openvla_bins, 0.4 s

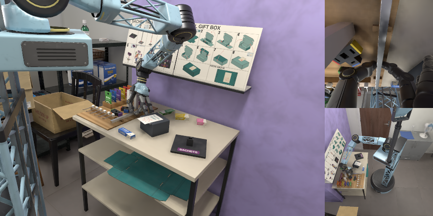R -169 19 1301, -24 97 7, 81 24 -54, 8, tips 0 -16 175, 30 120 162, 0 15 177, -30 120 162. Base. Camera 552, 7 -93 -37

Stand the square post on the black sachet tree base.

129 120 125 128 128 128 0 128 128 129 128 119 134 128 128 128 128 119 134 128 128 128
